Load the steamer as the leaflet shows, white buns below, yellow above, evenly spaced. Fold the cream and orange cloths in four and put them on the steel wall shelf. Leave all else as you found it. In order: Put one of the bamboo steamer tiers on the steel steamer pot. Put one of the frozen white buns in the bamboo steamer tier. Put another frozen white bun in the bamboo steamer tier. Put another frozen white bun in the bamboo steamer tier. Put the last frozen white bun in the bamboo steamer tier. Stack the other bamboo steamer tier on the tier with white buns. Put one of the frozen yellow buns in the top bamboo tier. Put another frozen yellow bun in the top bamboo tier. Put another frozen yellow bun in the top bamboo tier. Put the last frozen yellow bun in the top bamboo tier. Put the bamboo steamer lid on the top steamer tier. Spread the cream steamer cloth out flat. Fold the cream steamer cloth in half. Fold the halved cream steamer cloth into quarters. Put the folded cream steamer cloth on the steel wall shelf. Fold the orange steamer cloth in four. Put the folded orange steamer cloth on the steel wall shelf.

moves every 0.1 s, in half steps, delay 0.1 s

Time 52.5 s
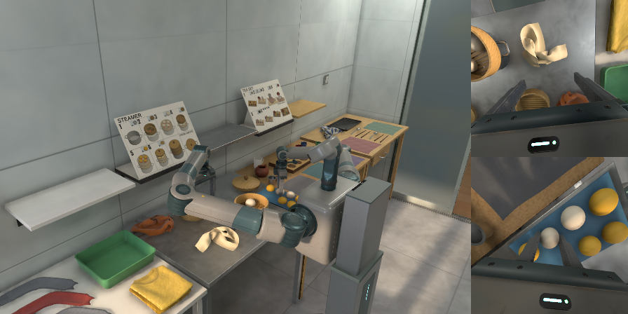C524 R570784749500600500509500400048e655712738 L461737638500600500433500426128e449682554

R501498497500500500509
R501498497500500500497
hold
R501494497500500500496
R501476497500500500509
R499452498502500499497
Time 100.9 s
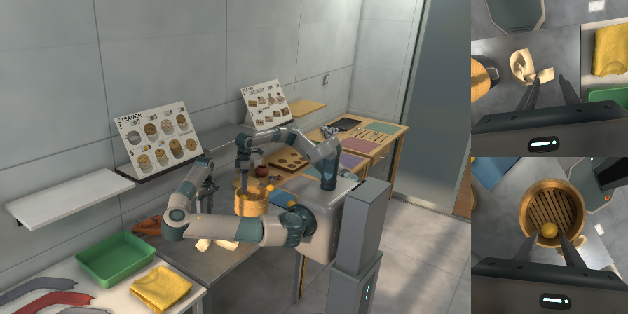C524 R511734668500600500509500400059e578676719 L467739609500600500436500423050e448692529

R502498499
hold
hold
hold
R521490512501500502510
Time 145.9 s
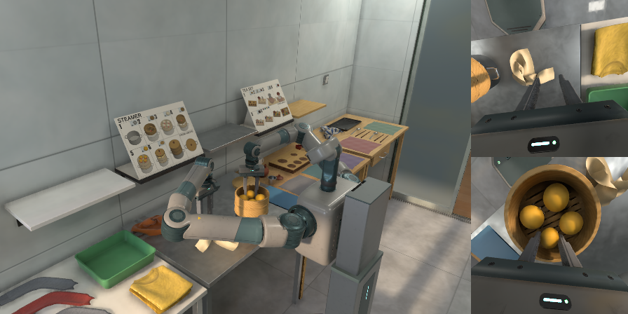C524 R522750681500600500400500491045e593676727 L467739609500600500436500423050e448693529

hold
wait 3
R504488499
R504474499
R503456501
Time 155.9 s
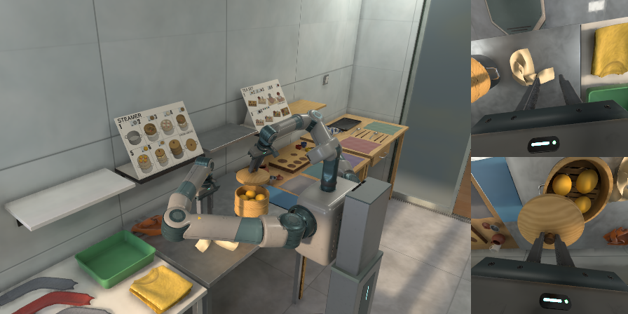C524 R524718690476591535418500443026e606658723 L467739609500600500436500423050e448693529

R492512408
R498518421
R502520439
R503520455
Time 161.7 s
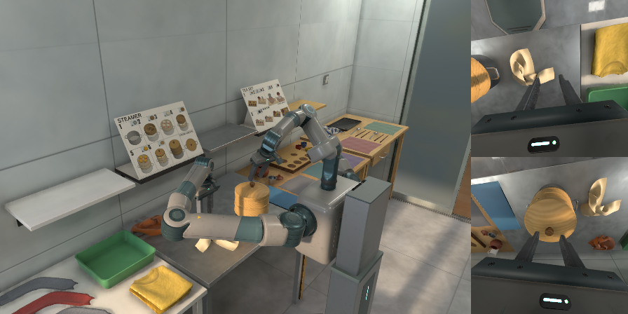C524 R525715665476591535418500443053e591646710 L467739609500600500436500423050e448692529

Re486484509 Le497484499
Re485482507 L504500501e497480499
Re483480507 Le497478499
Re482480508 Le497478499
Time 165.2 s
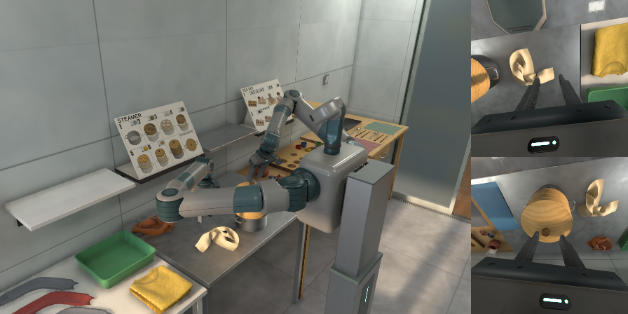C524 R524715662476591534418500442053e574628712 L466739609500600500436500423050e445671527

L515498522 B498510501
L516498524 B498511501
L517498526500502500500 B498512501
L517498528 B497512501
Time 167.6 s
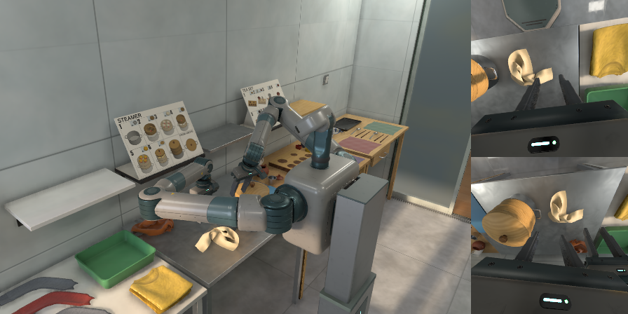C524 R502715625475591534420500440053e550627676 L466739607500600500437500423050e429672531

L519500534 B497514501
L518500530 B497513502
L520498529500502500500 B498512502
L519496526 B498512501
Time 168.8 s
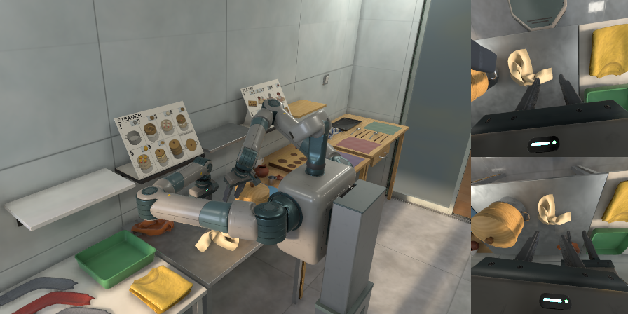C524 R495715613475591533420500439053e543627664 L465739607500600500437500423050e427673532

B499503500
L506498505
hold
hold
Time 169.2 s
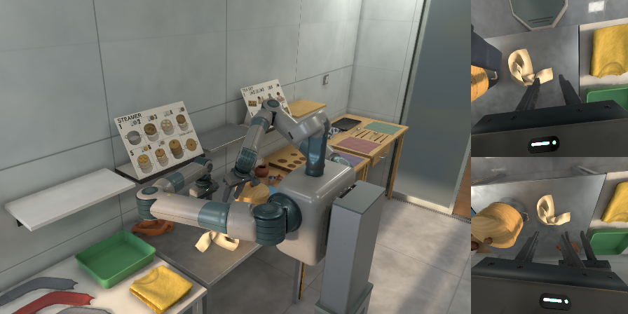C524 R494715612475591533420500439053e543627663 L465739607500600500437500423050e427673532

hold
hold
hold
R508502499499498498488 L497518497500496500492
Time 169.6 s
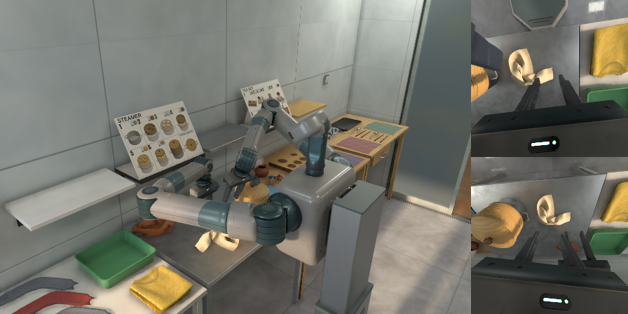C524 R494715612475591533420500439053e543628663 L466739608500600500437500423050e427673532

R515506502497498497500 L491540497500492500500
R523510505494496495500 L485564498500484500500
R527514506494496495500 L485572500501478502500
R532516509494494494500 L490560501501470502500
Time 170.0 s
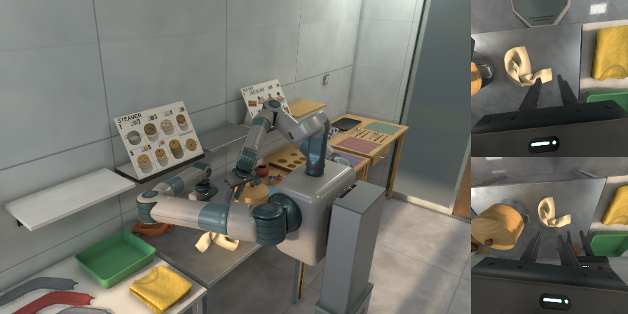C524 R497717612476592531421500438041e544628665 L464747608501600500442500419042e427676532

R533516506492494494500 L494540502501464502500
R533516506492494494500 L499524503500460500500
R533516506492494494500 L499518503500458500500
R532516509493494492500 L501520502500458500500
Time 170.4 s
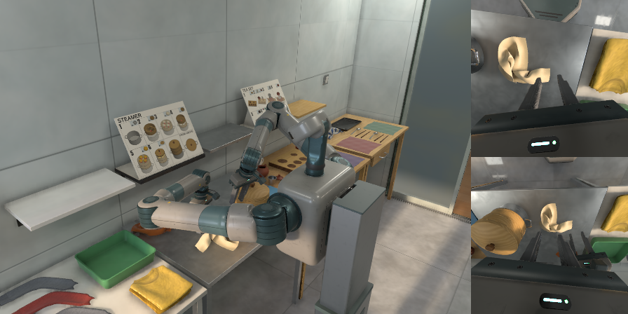C524 R502720614478594526424500435041e549632669 L462755608500600499461500408042e428682531

R532516509493494492500 L499520503501458502500
R532516507491494492500 L499522504501458502500
R531518505492494494500 L499522504503458501500
R529520506492494494500 L501522504502458499500
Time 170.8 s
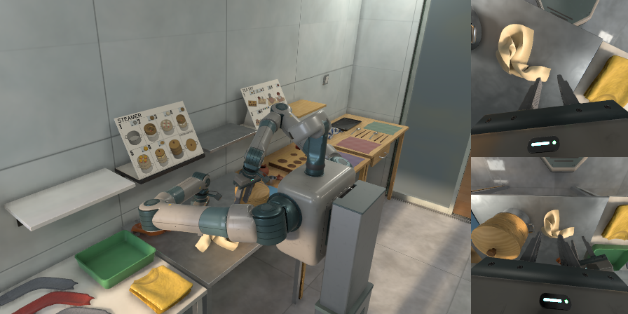C524 R507723615481596521426500432041e555635674 L462759609500600500486499401042e428685532

R527522506494494494500 L501522504500458500500
R525524507493494492500 L501522504500458500500
R523526505493494492500 L501522504500458500500
R521528506494494494500 L501524504500458500500
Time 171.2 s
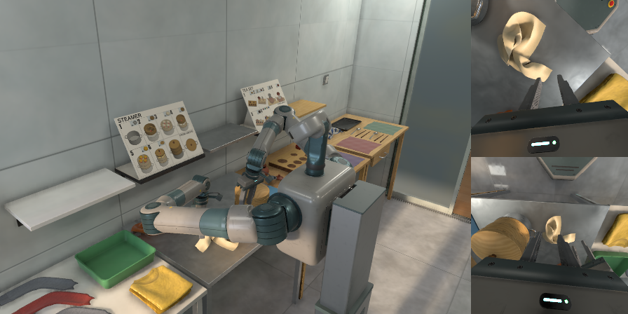C524 R512727617485598516429500430041e560639678 L462763610500600500511500401042e429689532

R518528505494494495500 L499522504500458500500
R516530503494494495500 L499522504500458500500
R514530504494494495500 L499522504501458502500
R511532503496496495500 L501524504501458502500
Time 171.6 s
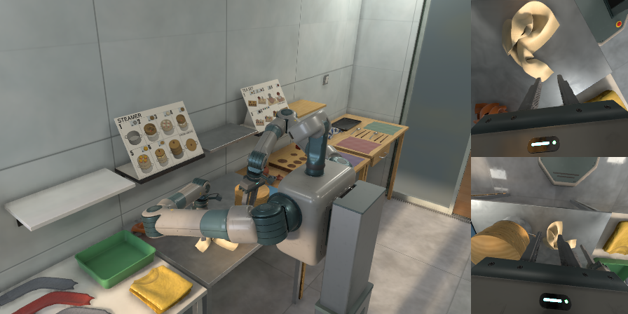C524 R515733618488599511432500427041e564645681 L462768611500600499540499408042e431693533

R509532503496496495500e506524506 L501522504502458499500
R507534502496496495500e504520505 L499522504502458499500
R507532502496496495500e507524508 L499522503500458500500
R507530502496496495500e507526508 L499520503500462500500
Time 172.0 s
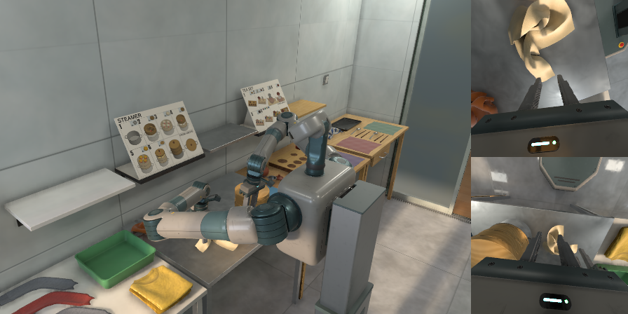C524 R516739619490599509434500425041e565648682 L461771612500600500559500419042e431696533

R507526502496496495500 L501518504500466500500
R504520501497496497500 L501516502501472502500
R504516499 L501512502501480502500
L500504500500488500500
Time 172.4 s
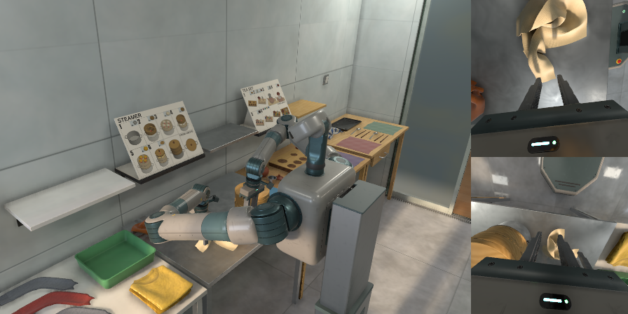C524 R517744619493600506436500424041e566653683 L461775613500600500575500434042e433700533

hold
L501498497
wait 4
R499498496
hold
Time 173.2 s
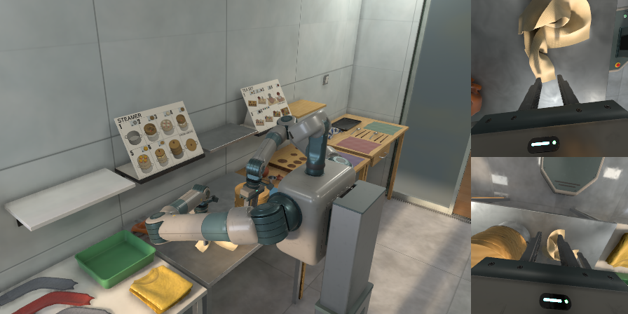C524 R517744619493600506436500423041e566653683 L461775613500600500577499436042e433700533

hold
hold
hold
L499514498
L500528500
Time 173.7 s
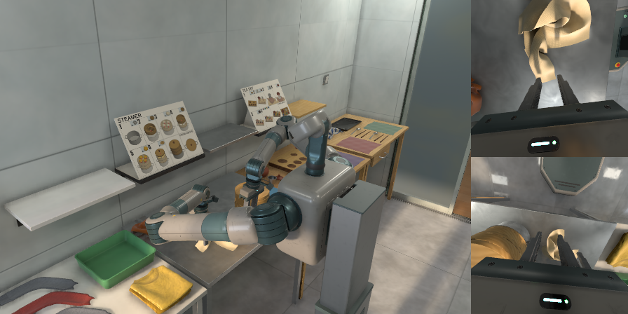C524 R517744619493600506436500423041e566653683 L461775613500600500576499436042e433700533

L500540500503500501500
L500538500
L500526500
hold
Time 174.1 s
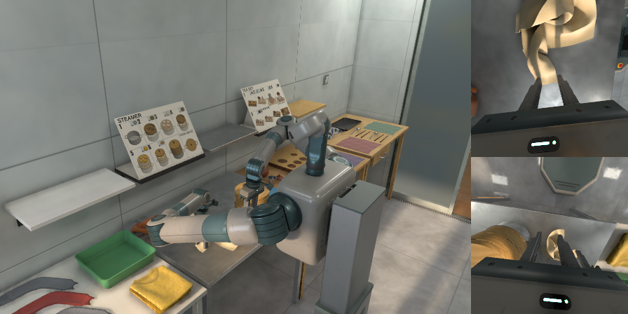C524 R517744619493600506436500423041e566653683 L461781613500600500576500436042e434703533

hold
hold
L501500497
L501502497
L501506497
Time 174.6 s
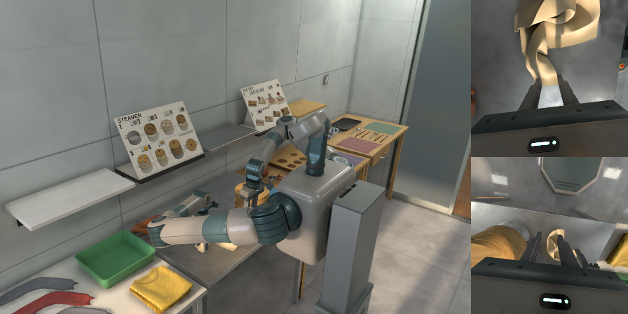C524 R517744619493600506436500423041e566653683 L461783613500600501576501436042e435704533

L501508497
L501508497
L501508497
L501508497
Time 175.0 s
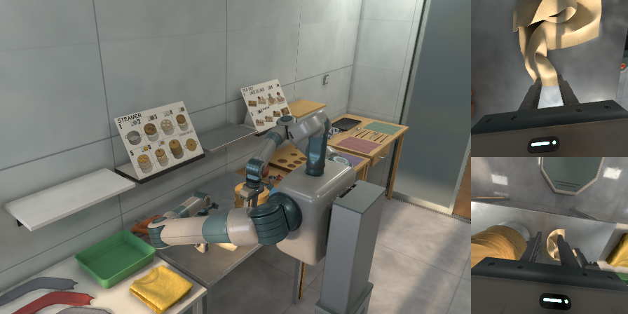C524 R517744619493600506436500423041e566653683 L461785613500600501577501436042e435705533

L501508497498498501500
L501510497
L501498497500500500500
hold
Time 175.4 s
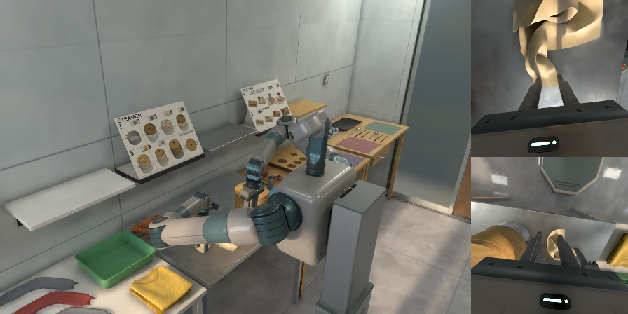C524 R517744619493600506436500423041e566653683 L461785613499600501577501436042e435705533

hold
hold
hold
hold
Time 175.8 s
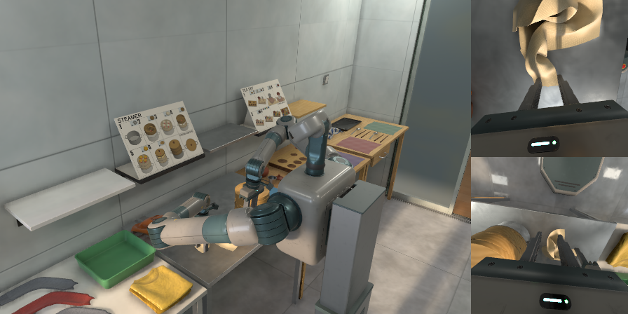C524 R517744619493600506436500423041e566653683 L461785613500600501577501436042e435705533

L499500498497500499497
hold
L501502497500500500497
L501504497
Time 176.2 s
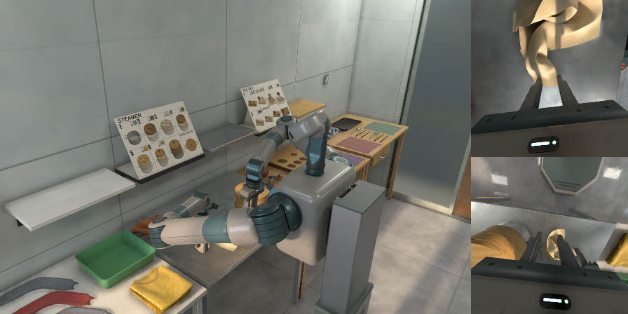C524 R517744619493600506436500423041e566653683 L461785613500600500577500436036e435705533

L501504497500500500497
hold
L501504497497500499497
hold
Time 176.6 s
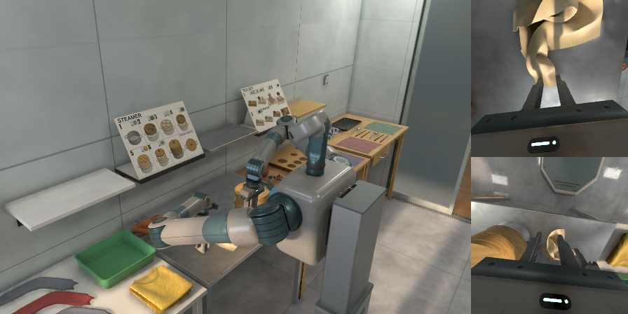C524 R517744619493600506436500423041e566653683 L461785613500600501577501436030e435705533

L501504497500500500497
hold
L503504495500500500497
hold
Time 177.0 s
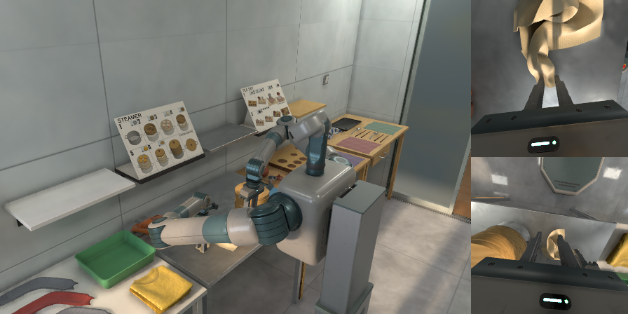C524 R517744619493600506436500423041e566653683 L461785613499600501577501436025e435705533

L503504495497500499497
hold
L501504497497500499497
hold
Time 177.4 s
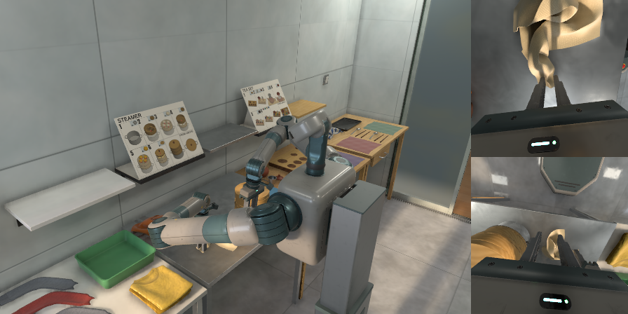C524 R517744619493600506436500423041e566653683 L461785613500600500577501436019e435705533

L501504497500500500497
hold
L503504495500500500497
hold
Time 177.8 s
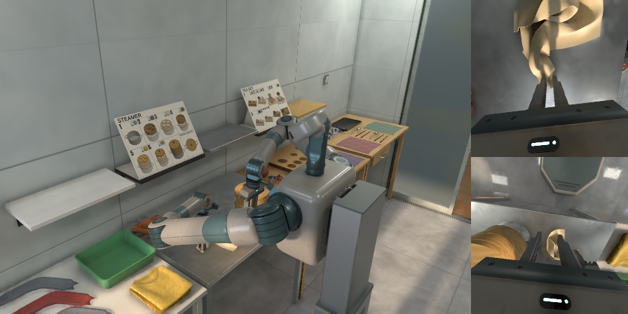C524 R517744619493600506436500423041e566653683 L461785613500600501577501436014e435705533

L503504497497500499497
L501504497
L501504497498500501497
L501504497500500500500
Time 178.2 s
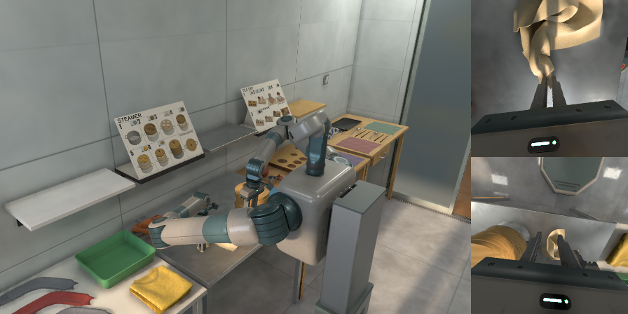C524 R517744619493600506436500423041e566653683 L461785613500600500577500436008e435705533

L501504496500500500497
hold
hold
hold
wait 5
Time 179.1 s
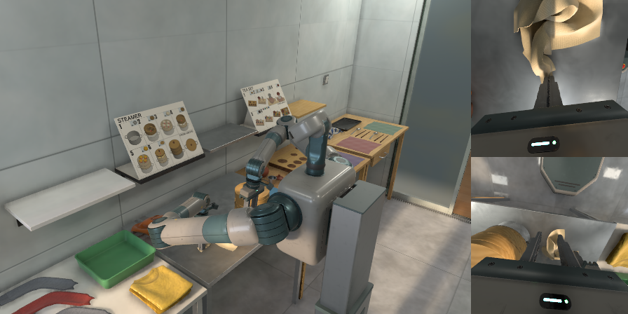C524 R517744619493600506436500423041e566653683 L461785613500600501577501436002e435705533

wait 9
L501492497
L501484496
L491472490
L482466483
L471464474
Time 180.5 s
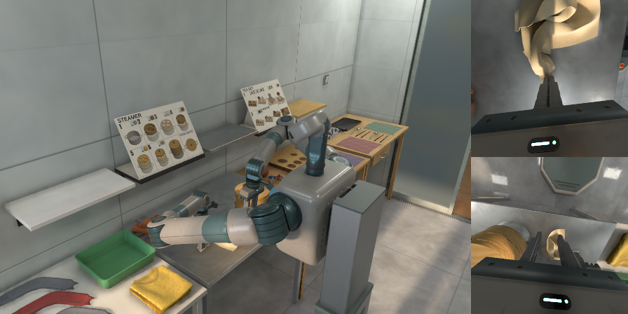C524 R517744619493600506436500423041e566653683 L460782612500600500577500436002e434703532

L465468469
L461472468497500499500
L463476470
L464480472
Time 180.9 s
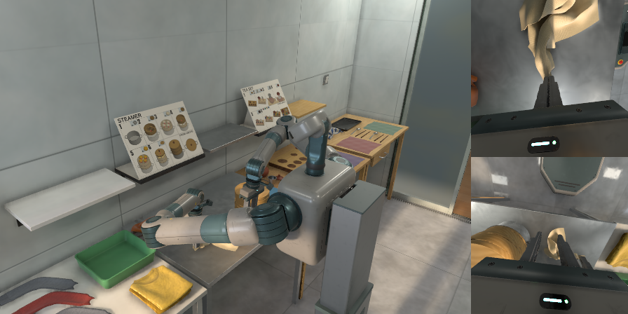C524 R517744619493600506436500423041e566653683 L454777608500600500577500436002e431700527

L469482474
L474484477
L482488483
L490492488
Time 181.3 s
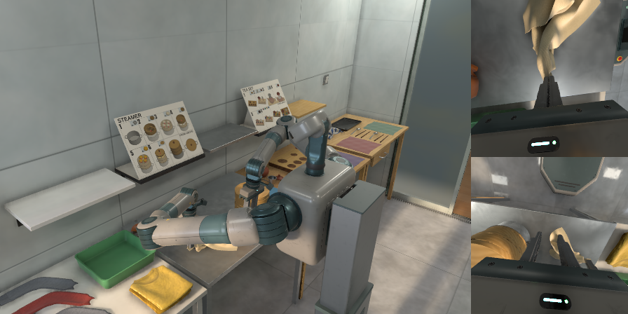C524 R517744619493600506436500423041e566653683 L448774603500600499577499436002e428697522

hold
hold
hold
hold
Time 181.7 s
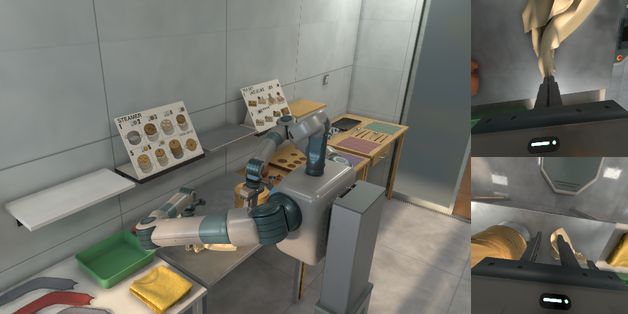C524 R517744619493600506436500423041e566653683 L447774603500600499577499436002e428697521

hold
hold
R495504497500492500500
R488512495499484498500
R477522495499472496500
